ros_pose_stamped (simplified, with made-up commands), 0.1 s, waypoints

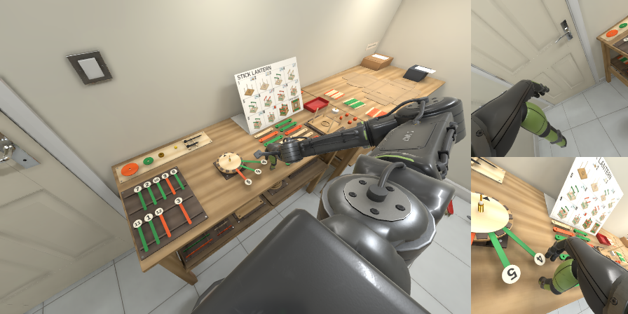R 353 -492 21, 5 -4 -100, 81 -59 6, 42, tips 15 18 124, 24 75 126, 7 76 125, -10 40 66, -22 39 59. L 323 493 345, 0 0 -100, -100 0 0, 96, tips 15 12 123, 21 -106 124, 4 -106 125, -13 -107 122, -28 -104 102. Base. Head -41 48. Camera 80 -52 606, 51 -44 -74, -66 -75 0
right_pose: {position: {x: 0.3532, y: -0.4920, z: 0.0210}, orientation: {x: 0.890, y: 0.454, z: 0.013, w: 0.027}}
right_gripper: {position: 0.0423}
right_thumb: {thumb_x: 0.0148, thumb_y: 0.0180, thumb_z: 0.1243}
right_index: {index_x: 0.0238, index_y: 0.0749, index_z: 0.1258}
right_middle: {middle_x: 0.0066, middle_y: 0.0757, middle_z: 0.1253}
right_ring: {ring_x: -0.0098, ring_y: 0.0403, ring_z: 0.0660}
right_little: {little_x: -0.0217, little_y: 0.0392, little_z: 0.0591}
left_pose: {position: {x: 0.3233, y: 0.4925, z: 0.3446}, orientation: {x: 0.707, y: -0.707, z: 0.000, w: 0.001}}
left_gripper: {position: 0.0960}
left_thumb: {thumb_x: 0.0150, thumb_y: 0.0120, thumb_z: 0.1231}
left_index: {index_x: 0.0211, index_y: -0.1056, index_z: 0.1242}
left_middle: {middle_x: 0.0040, middle_y: -0.1062, middle_z: 0.1253}
left_ring: {ring_x: -0.0126, ring_y: -0.1069, ring_z: 0.1215}
left_little: {little_x: -0.0282, little_y: -0.1044, little_z: 0.1022}
base: {forward: 0.0000, left: 0.0000, turn_left: 0.000}
head: {pan: -0.717, tilt: 0.837}

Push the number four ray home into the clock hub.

right_pose: {position: {x: 0.3458, y: -0.5003, z: 0.0225}, orientation: {x: 0.890, y: 0.454, z: 0.014, w: 0.027}}
right_gripper: {position: 0.0229}
right_thumb: {thumb_x: 0.0148, thumb_y: 0.0300, thumb_z: 0.1243}
right_index: {index_x: 0.0238, index_y: 0.0629, index_z: 0.1258}
right_middle: {middle_x: 0.0066, middle_y: 0.0637, middle_z: 0.1253}
right_ring: {ring_x: -0.0098, ring_y: 0.0403, ring_z: 0.0662}
right_little: {little_x: -0.0210, little_y: 0.0389, little_z: 0.0590}
left_pose: {position: {x: 0.3235, y: 0.4926, z: 0.3446}, orientation: {x: 0.707, y: -0.707, z: 0.000, w: 0.001}}
head: {pan: -0.710, tilt: 0.837}
